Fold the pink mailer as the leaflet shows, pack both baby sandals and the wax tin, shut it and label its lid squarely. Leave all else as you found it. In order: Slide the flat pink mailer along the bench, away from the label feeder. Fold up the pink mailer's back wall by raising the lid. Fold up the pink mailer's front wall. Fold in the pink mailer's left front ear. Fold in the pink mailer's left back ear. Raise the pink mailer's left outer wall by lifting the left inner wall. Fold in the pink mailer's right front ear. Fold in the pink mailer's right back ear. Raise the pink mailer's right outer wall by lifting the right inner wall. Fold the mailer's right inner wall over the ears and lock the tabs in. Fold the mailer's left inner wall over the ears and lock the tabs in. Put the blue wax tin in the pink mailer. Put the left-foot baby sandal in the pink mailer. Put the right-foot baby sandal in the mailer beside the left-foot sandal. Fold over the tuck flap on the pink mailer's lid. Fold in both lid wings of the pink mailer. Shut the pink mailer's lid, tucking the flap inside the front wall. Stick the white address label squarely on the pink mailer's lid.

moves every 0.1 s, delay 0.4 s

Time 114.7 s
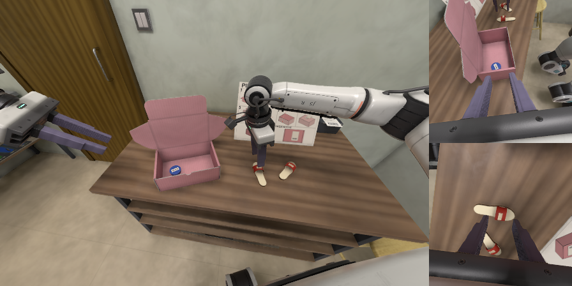C543 R543607339521598502489500599049e598539308 L427570322569571517524500403036e372530236 E486543

hold
hold
R500500500500500500497
hold
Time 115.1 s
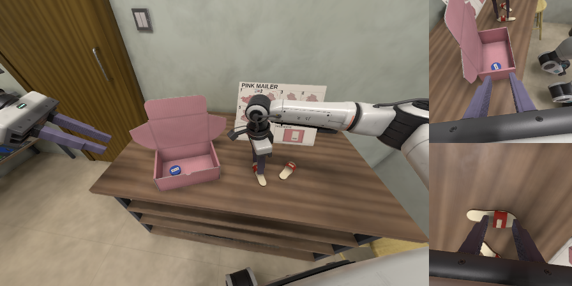C543 R546618340521598502492500600049e599543307 L427569322569571517524500403036e372530236 E486543

R500500500500500500497
hold
R500500500500500500497
hold
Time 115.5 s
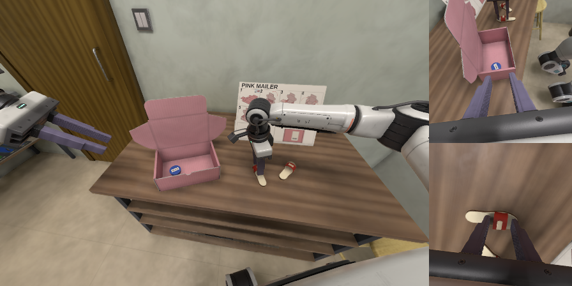C543 R546619340521598502492500600043e600543307 L427570322569571517524500403036e372530236 E486543

R500500500500500500497
hold
R500500500500500500497
hold
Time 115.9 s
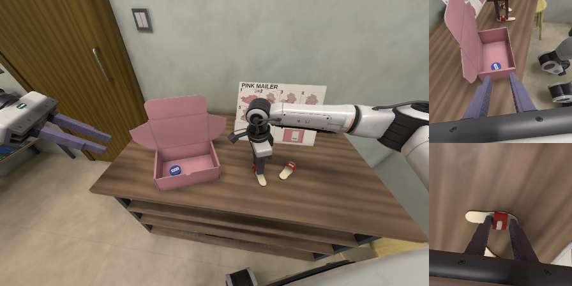C543 R546619340521598502492500600037e600543307 L427570322569571517524500403036e372530236 E486543

R500500500500500500497
hold
R500500500500500500497
hold
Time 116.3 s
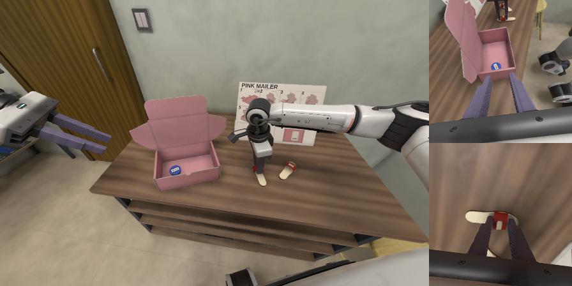C543 R546619340521598502492500600031e600543307 L427570322569571517524500403036e372530236 E486543

hold
R500487500500500500497
R499472500
R499457500500499500500
R497450501499496500500
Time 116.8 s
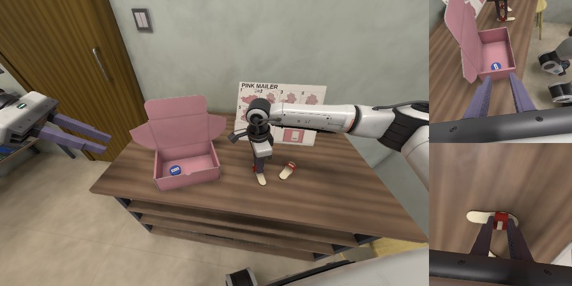C543 R546619340521598502492500600027e600543307 L427570322569571517524500403036e372530236 E486543

R488454502499486500500
R479464502500476500500e487482506
R476479502500475499500e484485507
R477491503500476499497
